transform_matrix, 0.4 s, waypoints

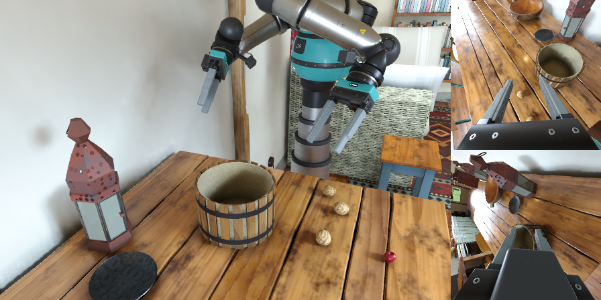R 472 202 253, 53 49 -69, -31 -65 -70, 40. L 289 469 231, 69 23 -69, 30 -95 -2, 57. Camera 656 967 543, -26 -84 -48, -95 32 -6
right matrix: 0.787 -0.306 0.535 0.472 -0.584 -0.649 0.487 0.202 0.198 -0.696 -0.690 0.253; gripper: 0.040
left matrix: 0.657 0.302 0.691 0.289 0.195 -0.953 0.231 0.469 0.728 -0.017 -0.685 0.231; gripper: 0.057

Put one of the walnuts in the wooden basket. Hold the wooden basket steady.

right matrix: 0.806 0.075 0.588 0.478 -0.278 -0.828 0.486 0.237 0.523 -0.555 -0.647 0.225
left matrix: 0.667 0.346 0.660 0.285 0.237 -0.938 0.252 0.481 0.706 -0.012 -0.708 0.167
